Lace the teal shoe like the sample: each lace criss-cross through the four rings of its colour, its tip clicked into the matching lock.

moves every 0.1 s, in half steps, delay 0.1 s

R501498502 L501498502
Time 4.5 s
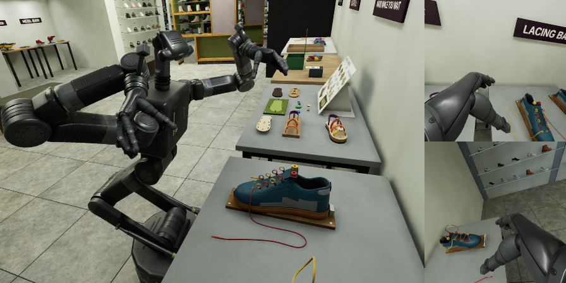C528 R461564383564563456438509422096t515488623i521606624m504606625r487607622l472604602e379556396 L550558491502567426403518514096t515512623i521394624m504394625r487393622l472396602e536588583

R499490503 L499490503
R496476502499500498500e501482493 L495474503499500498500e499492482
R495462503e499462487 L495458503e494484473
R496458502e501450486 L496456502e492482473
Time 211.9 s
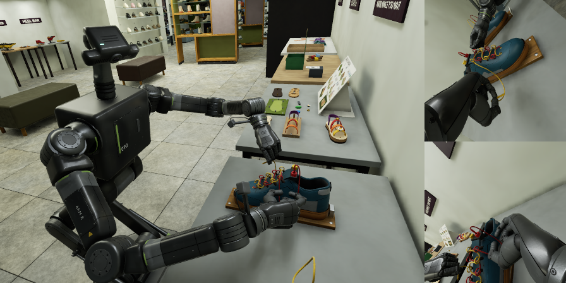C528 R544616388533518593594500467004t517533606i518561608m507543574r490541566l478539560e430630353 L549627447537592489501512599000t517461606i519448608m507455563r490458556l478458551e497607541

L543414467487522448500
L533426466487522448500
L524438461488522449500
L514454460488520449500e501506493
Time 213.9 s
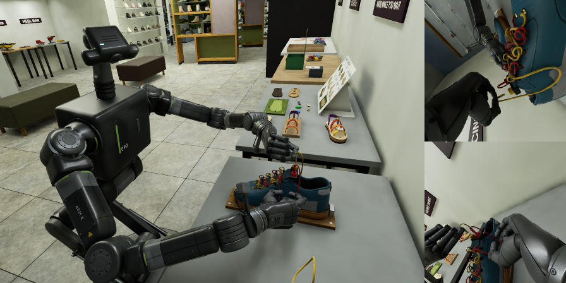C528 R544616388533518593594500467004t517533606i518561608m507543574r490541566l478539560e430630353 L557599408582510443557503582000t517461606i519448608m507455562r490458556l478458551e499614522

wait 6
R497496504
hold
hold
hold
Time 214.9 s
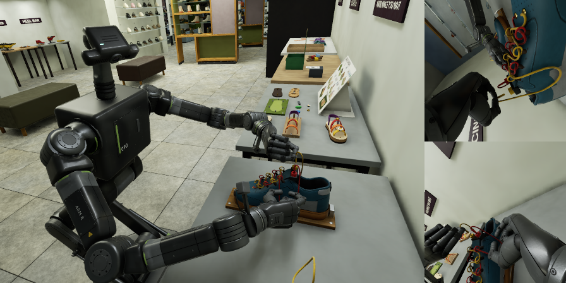C528 R544616388533518593594500467004t517533606i518561608m507543574r490541566l478539560e430630353 L557599408582510443557503582000t517461606i519448608m507455562r490458556l478458551e499614522

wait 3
L498500501
L498504501503500505500
L497512504507500508500
L497514504508500507500
L497516504507500505500
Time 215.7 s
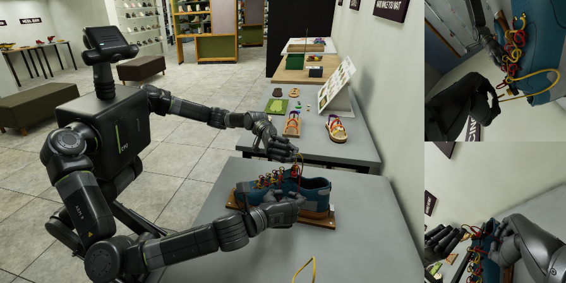C528 R544616388533518593594500467004t517533606i518561608m507543574r490541566l478539560e430630353 L557602408581515443557502582000t517461606i519448608m507455562r490458556l478458551e500614522

L498514501
L499514503
L499514503
L500514504
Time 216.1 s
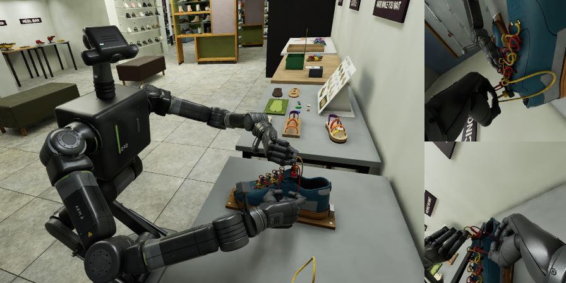C528 R544616388533518593594500467004t517533606i518561608m507543574r490541566l478539560e430630353 L557604408581516444557502582000t517461606i519448608m507455562r490458556l478458551e499614522

L500516504
L502518504
L502520504
L503516505
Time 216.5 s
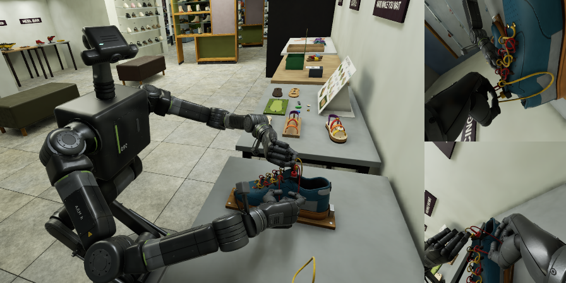C528 R544616388533518593594500467004t517533606i518561608m507543574r490541566l478539560e430630353 L557605409581516443557502582000t517461606i519447608m507455562r490458556l478458551e499615522

L503518505
R501498502
hold
hold
hold
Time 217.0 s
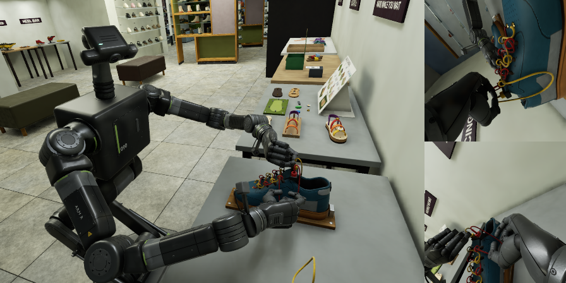C528 R544616388533518593594500467004t517533606i518561608m507543574r490541566l478539560e430630353 L557605409581516443557502582000t516460606i519447608m507455562r490458556l478458551e499615522

L502508504
L499500503
L499496503
L499492503
hold
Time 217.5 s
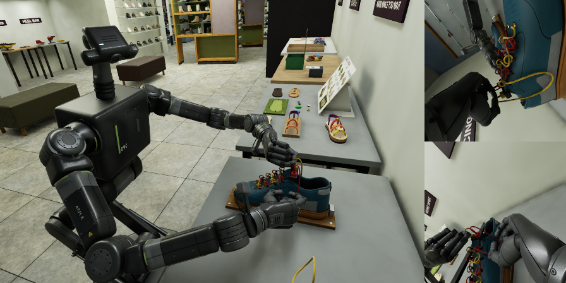C528 R544616388533518593594500467004t517533606i518561608m507543574r490541566l478539560e430630353 L557605409581517444557502582000t516461606i519447608m507455562r490458556l478458551e499615522

hold
hold
Lr500499500
Lt501493495i501507495m500500502r500500501l500501501
